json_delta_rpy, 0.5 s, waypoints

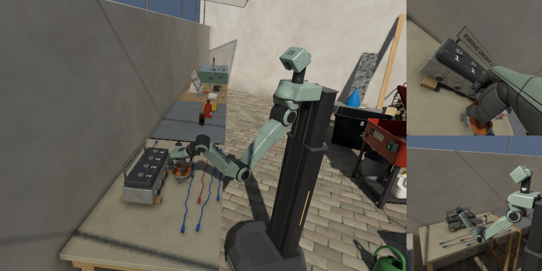R 691 8 165, -3 -27 -96, 76 -63 15, 26, tips 20 33 149, 31 79 150, 8 79 150, -14 48 80. Base. Camera 887 1122 870, -26 -88 -40, -96 27 4

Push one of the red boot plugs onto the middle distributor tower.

{"arm": {"position": {"x": -88.3, "y": 69.0, "z": -98.1}, "rotation": {"roll": 15.2, "pitch": -1.8, "yaw": 17.9}, "thumb": {"thumb_x": 0.1, "thumb_y": -0.2, "thumb_z": 0.0}, "index": {"index_x": 0.4, "index_y": 0.3, "index_z": 0.3}, "middle": {"middle_x": 0.0, "middle_y": 0.2, "middle_z": 0.1}, "ring": {"ring_x": 0.0, "ring_y": 0.1, "ring_z": 0.6}}}
